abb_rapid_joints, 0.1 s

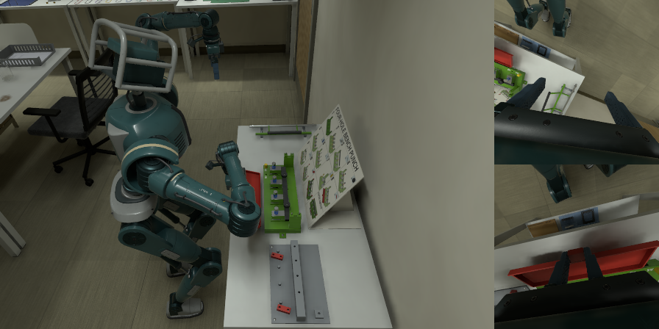R joints 79 42 -91 136 -107 91 -74, 307 -126 66, 9 -2 -100, 21 98 0, 27. L joints 3 123 27 115 133 -99 36, 304 321 356, 0 0 -100, 0 100 0, 110. Torso joints 331. Base. Camera 217 -1004 1007, 11 73 -67, 98 -19 -4
T_ROB_R: MoveAbsJ [78.8,42.0,-91.3,135.7,-107.0,91.4,-74.3], vmax, fine, tool0;
T_ROB_R: g_MoveTo 27.3;
T_ROB_L: MoveAbsJ [3.2,123.5,26.9,115.4,133.4,-98.6,36.2], vmax, fine, tool0;
T_ROB_L: g_MoveTo 110.0;
Set_torso [331.3];
Set_base [0.0,0.0,0.0];

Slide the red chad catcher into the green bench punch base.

T_ROB_R: MoveAbsJ [77.5,37.3,-92.2,133.1,-109.4,91.1,-72.1], vmax, fine, tool0;
T_ROB_R: g_MoveTo 19.3;
T_ROB_L: MoveAbsJ [3.2,123.5,26.9,115.4,133.5,-98.6,36.2], vmax, fine, tool0;
Set_base [-0.1,-0.2,0.0];
